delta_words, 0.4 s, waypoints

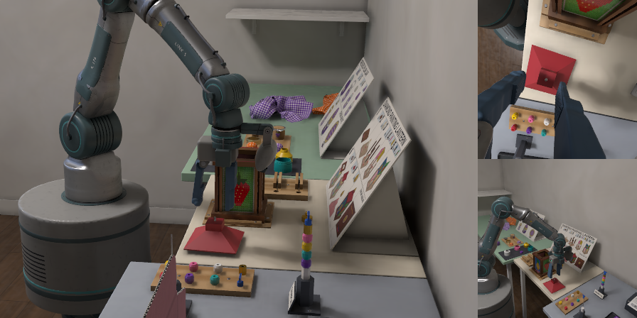R -21 539 1366, 1 100 0, 99 0 -15, 54. Base. Camera 637, 0 30 95, 100 -1 0

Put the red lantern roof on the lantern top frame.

R left 6 down 50 away 2 cw 1 B500500500
